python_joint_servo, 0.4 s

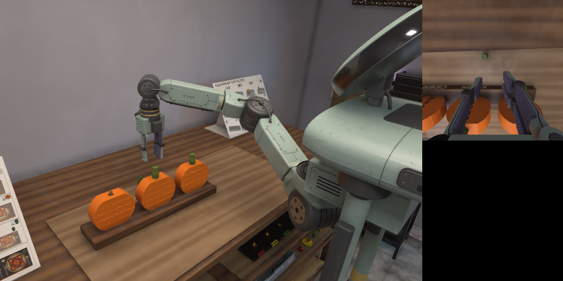R joints 28 113 -86 74 -68 100 51, 788 122 148, -1 0 -100, -3 -100 0, 42. Torso joints 588. Base. Camera -35 686 654, 63 -66 -41, -71 -71 6
arm.servo_j([0.482, 1.973, -1.502, 1.291, -1.192, 1.752, 0.889])
arm.gripper.move(0.042)
torso.move(0.588)
base.move(0.000, 0.000, 0.000)

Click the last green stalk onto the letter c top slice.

arm.servo_j([0.373, 1.871, -1.598, 1.186, -1.283, 1.661, 0.854])
